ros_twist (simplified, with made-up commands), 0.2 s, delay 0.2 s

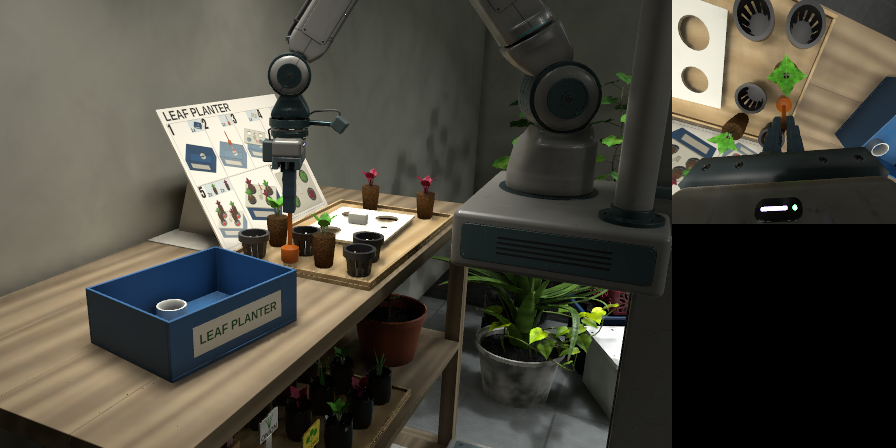R 469 191 118, 1 1 -100, -39 92 0, 6. Base. Camera -67 1150 404, 40 -87 -28, -91 -42 1

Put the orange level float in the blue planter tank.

twist: {linear: {x: 0.020, y: 0.144, z: 0.128}, angular: {x: 0.00, y: 0.00, z: 0.00}}
gripper: {position: 0.004}
cmd_vel: {linear: {x: 0.000, y: 0.000}, angular: {z: 0.00}}
